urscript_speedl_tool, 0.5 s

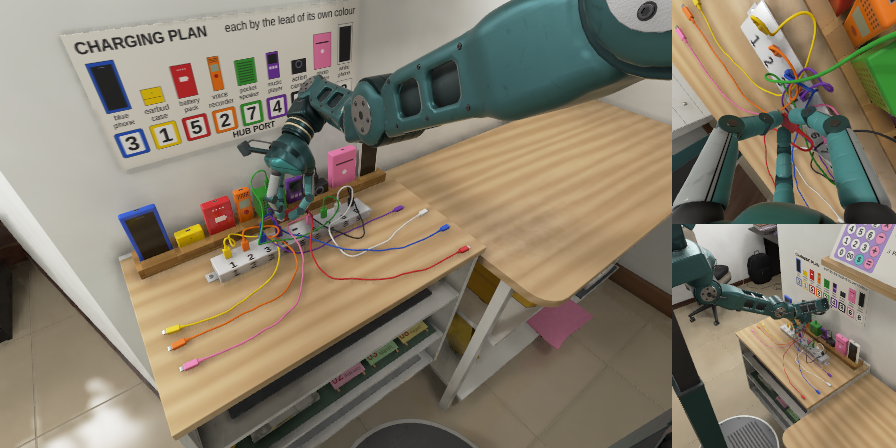R -102 481 573, -15 94 -30, 50 33 80, 12, tips 0 -11 150, 13 8 152, -14 8 152. Base. Camera 592, 1 67 74, 100 -1 0

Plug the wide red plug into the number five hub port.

speedl(in_tool([-0.019, -0.166, 0.081, 0.56, 0.81, -0.08]), a=5)
rq_move(255)
set_thumb([0.000, 0.000, 0.000])
set_index([0.000, 0.000, 0.000])
set_middle([0.000, 0.000, 0.000])
set_base([0.000, 0.000, 0.000])
